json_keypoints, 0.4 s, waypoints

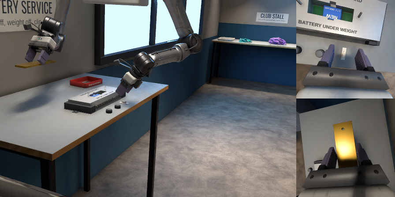R 447 -176 211, 64 -6 -76, -10 -99 0, 54. L 221 135 63, -6 -57 -82, -99 11 0, 59. Base. Camera 1587 646 442, -93 -26 -27, -29 96 5
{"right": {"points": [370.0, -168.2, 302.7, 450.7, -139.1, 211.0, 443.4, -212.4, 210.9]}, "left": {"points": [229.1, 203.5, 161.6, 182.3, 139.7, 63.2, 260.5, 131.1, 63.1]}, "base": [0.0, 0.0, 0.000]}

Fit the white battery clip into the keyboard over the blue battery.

{"right": {"points": [369.9, -168.2, 304.4, 450.2, -144.1, 212.7, 443.8, -207.5, 212.6]}, "left": {"points": [228.1, 205.1, 121.9, 203.9, 138.3, 23.6, 239.1, 134.6, 23.8]}, "base": [-0.2, 0.0, 0.000]}
